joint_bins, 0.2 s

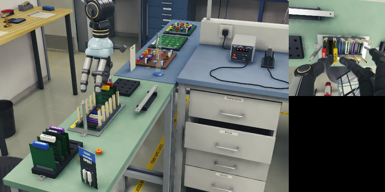R joints -10 36 -42 120 33 37 76, 551 -243 893, -4 -6 -100, -65 -75 7, 14, tips 0 -20 175, 30 95 176, 0 17 177, -30 95 177. Torso joints 486. Camera 257 -1472 1470, 32 83 -46, 93 -36 0

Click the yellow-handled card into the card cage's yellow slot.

131 127 128 129 128 127 125 25 128 129 128 128 140 121 128 129 129 128 140 121 128
